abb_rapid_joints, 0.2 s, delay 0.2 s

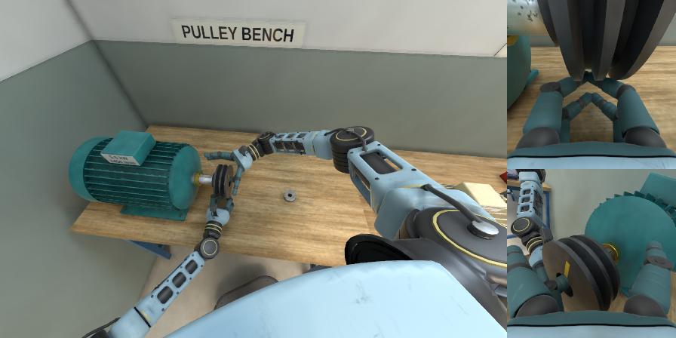R joints 70 33 -104 59 -3 68 134, 508 -48 988, -18 96 -20, 92 23 30, 112, tips 19 -93 114, 19 80 125, -19 81 123, -19 -14 124. L joints 11 16 -62 79 82 27 31, 492 -52 866, 85 -52 -11, -52 -85 -1, 0, tips 18 1 129, 19 -9 131, -19 -5 130, -19 5 130. Torso joints 791. Base. Head -22 52. Camera 129 -30 1484, 57 -23 -79, -38 -93 0
T_ROB_R: MoveAbsJ [70.0,32.7,-104.4,58.8,-3.2,68.3,133.6], vmax, fine, tool0;
T_ROB_R: g_MoveTo 111.7;
T_ROB_R: Set_thumb [19.0,-93.3,114.1];
T_ROB_R: Set_index [18.6,80.2,124.6];
T_ROB_R: Set_middle [-18.6,80.7,122.8];
T_ROB_R: Set_ring [-18.6,-14.1,124.0];
T_ROB_L: MoveAbsJ [11.3,16.1,-62.2,78.9,82.1,27.1,31.3], vmax, fine, tool0;
T_ROB_L: g_MoveTo 0.0;
T_ROB_L: Set_thumb [18.0,0.6,128.9];
T_ROB_L: Set_index [18.6,-8.8,131.0];
T_ROB_L: Set_middle [-18.6,-4.8,130.3];
T_ROB_L: Set_ring [-18.6,4.9,130.0];
Set_torso [791.1];
Set_base [0.0,0.0,0.0];
Set_head [-22.1,52.0];

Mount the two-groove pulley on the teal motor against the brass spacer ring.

T_ROB_R: MoveAbsJ [70.4,32.5,-104.6,59.3,-3.3,67.5,134.3], vmax, fine, tool0;
T_ROB_R: Set_thumb [19.0,-93.4,114.1];
T_ROB_R: Set_index [18.6,80.1,124.6];
T_ROB_R: Set_middle [-18.6,80.4,122.8];
T_ROB_R: Set_ring [-18.6,-9.6,123.1];
T_ROB_L: MoveAbsJ [11.1,16.5,-61.8,79.6,82.3,26.8,30.5], vmax, fine, tool0;
T_ROB_L: g_MoveTo 0.1;
T_ROB_L: Set_thumb [18.7,-16.7,118.6];
T_ROB_L: Set_index [18.6,22.9,109.9];
T_ROB_L: Set_middle [-18.6,24.5,109.6];
T_ROB_L: Set_ring [-18.6,-24.9,109.7];
Set_torso [792.0];
Set_base [0.1,0.0,0.0];
